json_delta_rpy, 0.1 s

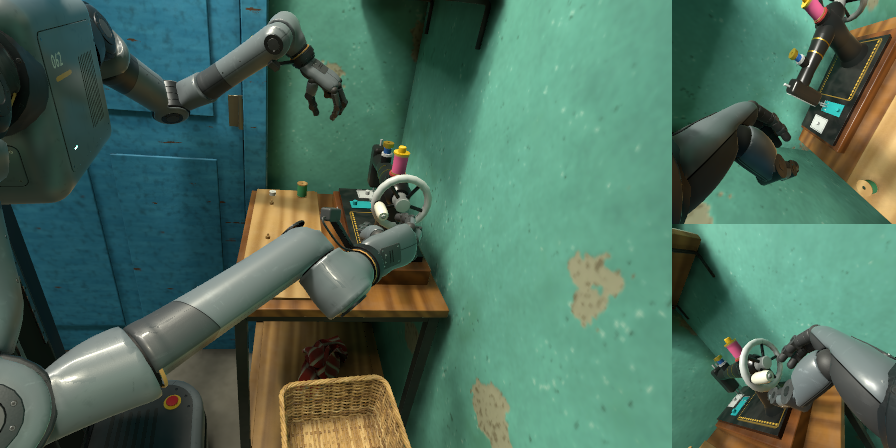R 600 -111 204, 19 94 -27, 97 -14 18, 43, tips 17 17 124, 26 77 125, 6 77 125, -13 40 67. L 592 351 284, 17 30 -94, -87 49 0, 31, tips 17 -22 123, 26 -70 124, 6 -71 124, -13 -40 67. Base. Camera 332 -662 548, 26 82 -50, 96 -25 10

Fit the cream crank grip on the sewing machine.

{"right": {"position": {"x": -15.0, "y": -4.5, "z": 5.7}, "grip": 0.57}}
